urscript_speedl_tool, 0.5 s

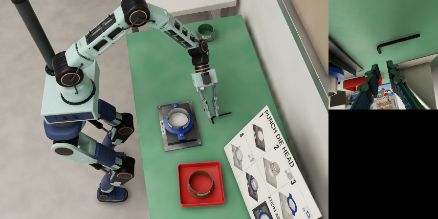R 95 1389 843, 18 64 -74, 97 -1 24, 19. Base. Camera 1446, -7 85 53, 100 8 0

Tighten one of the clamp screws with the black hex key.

speedl(in_tool([0.040, -0.003, 0.039, 0.00, 0.00, 0.00]), a=5)
rq_move(220)
set_base([0.000, 0.000, 0.000])
